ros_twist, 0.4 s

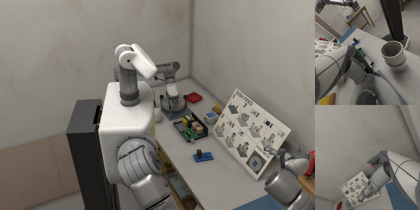R 580 -105 435, -7 97 -24, 99 4 -12, 104, tips 9 -10 133, 25 112 135, 7 113 135, -11 113 131. L 236 695 90, 1 0 -100, -18 98 0, 12, tips 15 -31 134, 16 -70 136, 7 -49 67, -11 -46 60. Base. Camera 144 -897 1165, 0 83 -55, 100 -3 -4

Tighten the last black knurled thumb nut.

right_twist: {linear: {x: 0.000, y: 0.000, z: 0.000}, angular: {x: 0.00, y: 0.00, z: 0.00}}
right_gripper: {position: 0.104}
right_thumb: {thumb_x: 0.000, thumb_y: 0.000, thumb_z: 0.000}
right_index: {index_x: 0.000, index_y: 0.000, index_z: 0.000}
right_middle: {middle_x: 0.000, middle_y: 0.000, middle_z: 0.000}
right_ring: {ring_x: 0.000, ring_y: 0.000, ring_z: 0.000}
left_twist: {linear: {x: -0.001, y: -0.003, z: -0.001}, angular: {x: -0.01, y: 0.00, z: 0.77}}
left_gripper: {position: 0.015}
left_thumb: {thumb_x: -0.001, thumb_y: 0.008, thumb_z: 0.001}
left_index: {index_x: 0.000, index_y: -0.007, index_z: 0.001}
left_middle: {middle_x: 0.000, middle_y: 0.000, middle_z: 0.000}
left_ring: {ring_x: 0.000, ring_y: 0.000, ring_z: 0.000}
cmd_vel: {linear: {x: 0.000, y: 0.000}, angular: {z: 0.000}}
